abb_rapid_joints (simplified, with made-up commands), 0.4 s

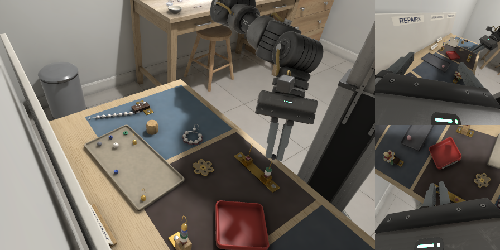R joints 5 29 -55 120 8 -67 -148, 402 -112 89, 56 25 -79, 40 -92 0, 11. L joints 67 46 -118 64 28 51 -107, 604 259 214, 24 -94 -24, -97 -23 -7, 110. Torso joints 945. Base. Camera 842 -10 507, -61 -46 -65, -63 77 4
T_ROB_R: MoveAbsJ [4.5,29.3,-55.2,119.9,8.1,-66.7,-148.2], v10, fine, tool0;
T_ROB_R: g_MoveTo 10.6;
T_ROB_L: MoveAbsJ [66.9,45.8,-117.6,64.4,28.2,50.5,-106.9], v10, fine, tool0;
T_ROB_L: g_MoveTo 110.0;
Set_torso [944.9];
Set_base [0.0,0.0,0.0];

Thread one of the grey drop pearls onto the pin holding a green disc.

T_ROB_R: MoveAbsJ [4.4,29.3,-55.9,118.6,9.3,-65.3,-148.9], v20, fine, tool0;
T_ROB_R: g_MoveTo 0.0;
T_ROB_L: MoveAbsJ [67.0,45.9,-117.7,64.5,28.2,50.4,-107.0], v10, fine, tool0;
Set_base [-0.2,0.0,0.0];
